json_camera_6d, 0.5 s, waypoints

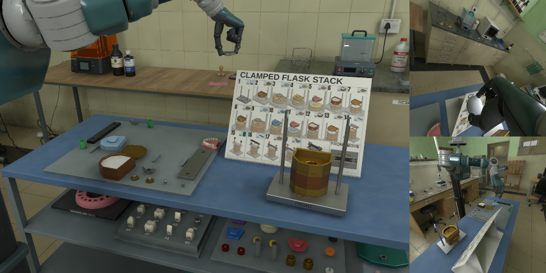R 77 -278 1115, 2 91 41, 90 -20 39, 25, tips 15 19 124, 15 74 125, 6 45 63, -10 42 56, -22 42 51. Base. Camera 1397, -2 -91 -41
{"arm": {"position": [0.077, -0.278, 1.115], "rotation": [-0.435, -0.359, 0.826, 0.900, -0.195, 0.389], "gripper": 0.025, "thumb": [0.015, 0.019, 0.124], "index": [0.015, 0.074, 0.125], "middle": [0.006, 0.045, 0.063], "ring": [-0.010, 0.042, 0.056], "little": [-0.022, 0.042, 0.051]}, "base": [0.000, 0.000, 0.000]}

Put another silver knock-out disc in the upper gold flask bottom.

{"arm": {"position": [0.208, -0.217, 0.973], "rotation": [-0.420, -0.357, 0.834, 0.907, -0.187, 0.376], "gripper": 0.010, "thumb": [0.015, 0.031, 0.123], "index": [0.016, 0.063, 0.123], "middle": [0.006, 0.045, 0.063], "ring": [-0.010, 0.042, 0.056], "little": [-0.021, 0.041, 0.051]}, "base": [0.000, 0.000, 0.001]}
